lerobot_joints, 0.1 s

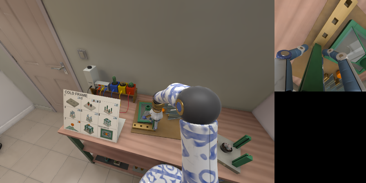R joints -24 26 -3 110 2 44 10, 460 157 73, 0 0 -100, 99 17 0, 34, tips 0 -45 147, 13 7 147, -13 8 147. Torso joints 508. Base. Camera 22 173 723, 74 19 -64, 25 -97 0
{"j1.pos": -24.2, "j2.pos": 26.3, "j3.pos": -3.4, "j4.pos": 110.4, "j5.pos": 2.2, "j6.pos": 43.6, "j7.pos": 9.8, "grip.pos": 24, "thumb_x.pos": 0.0, "thumb_y.pos": -45.5, "thumb_z.pos": 147.0, "index_x.pos": 13.0, "index_y.pos": 7.4, "index_z.pos": 147.0, "middle_x.pos": -13.1, "middle_y.pos": 7.7, "middle_z.pos": 146.7, "t1.pos": 508.2, "forward.pos": 0.0, "left.pos": 0.0, "turn_left.pos": 0.0}

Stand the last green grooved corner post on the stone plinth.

{"j1.pos": -24.1, "j2.pos": 27.1, "j3.pos": -3.3, "j4.pos": 110.9, "j5.pos": 2.3, "j6.pos": 42.2, "j7.pos": 9.7, "grip.pos": 24, "thumb_x.pos": 0.0, "thumb_y.pos": -45.3, "thumb_z.pos": 147.0, "index_x.pos": 12.5, "index_y.pos": 8.0, "index_z.pos": 147.0, "middle_x.pos": -12.7, "middle_y.pos": 7.8, "middle_z.pos": 146.7, "t1.pos": 508.2, "forward.pos": 0.0, "left.pos": -0.1, "turn_left.pos": 0.0}
